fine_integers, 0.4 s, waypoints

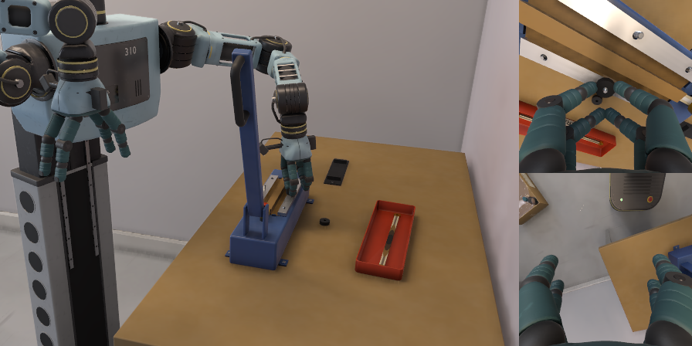R 329 -263 304, 0 0 -100, 0 100 0, 112, tips 19 -66 131, 19 66 131, -19 66 131, -19 -66 131. L 426 265 97, 8 9 -99, -73 69 0, 18, tips 20 17 130, 19 -17 131, -19 -6 127, -19 6 127. Base. Camera 1035 -813 640, -51 77 -38, 82 57 3
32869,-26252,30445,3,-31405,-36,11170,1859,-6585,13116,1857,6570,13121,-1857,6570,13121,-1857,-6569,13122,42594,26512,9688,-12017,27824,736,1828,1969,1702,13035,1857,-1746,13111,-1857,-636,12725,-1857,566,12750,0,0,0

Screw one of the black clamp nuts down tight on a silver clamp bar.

32902,-26204,30438,3,-31395,-15,11170,1859,-6583,13116,1857,6567,13122,-1857,6567,13122,-1857,-6567,13122,42552,26447,9619,-11966,27807,685,342,1860,700,12733,2057,57,12410,-1857,-136,12524,-1857,48,12447,5,11,1
